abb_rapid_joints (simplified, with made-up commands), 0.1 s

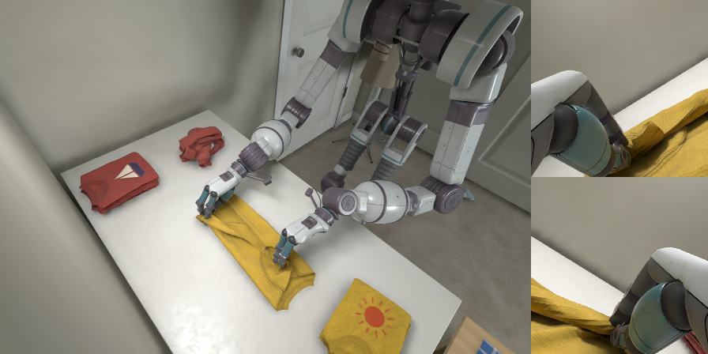R joints 34 16 -22 97 -16 -39 37, 823 -142 37, 57 0 -82, 82 1 57, 0, tips 17 45 153, 27 62 154, 6 61 153. L joints 27 18 -23 107 -20 -44 41, 754 139 45, 58 0 -82, -82 -1 -58, 0, tips 20 -48 154, 25 -66 155, 5 -60 155. Torso joints 509. Base. Camera 1097 387 841, -49 -48 -73, -74 67 5
T_ROB_R: MoveAbsJ [33.5,15.7,-22.0,96.8,-16.1,-39.5,37.2], v10, fine, tool0;
T_ROB_R: g_MoveTo 0.0;
T_ROB_R: Set_thumb [16.9,45.4,153.3];
T_ROB_R: Set_index [27.2,61.9,154.5];
T_ROB_R: Set_middle [6.3,61.1,153.5];
T_ROB_L: MoveAbsJ [26.7,18.3,-22.8,107.2,-19.5,-43.7,41.1], v10, fine, tool0;
T_ROB_L: g_MoveTo 0.0;
T_ROB_L: Set_thumb [20.3,-47.5,153.5];
T_ROB_L: Set_index [25.4,-65.6,155.3];
T_ROB_L: Set_middle [5.3,-60.3,154.6];
Set_torso [508.5];
Set_base [0.0,0.0,0.0];

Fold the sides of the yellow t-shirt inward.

T_ROB_R: MoveAbsJ [34.5,16.0,-22.7,95.7,-16.2,-39.2,38.1], v50, fine, tool0;
T_ROB_R: Set_thumb [24.1,73.3,143.1];
T_ROB_R: Set_index [28.8,43.6,147.0];
T_ROB_R: Set_middle [6.8,54.3,150.0];
T_ROB_L: MoveAbsJ [27.0,18.2,-22.8,106.7,-19.4,-43.6,41.0], v20, fine, tool0;
T_ROB_L: Set_thumb [24.6,-75.8,142.3];
T_ROB_L: Set_index [29.1,-44.7,146.8];
T_ROB_L: Set_middle [6.6,-51.3,149.9];
Set_base [0.0,-0.2,0.0];
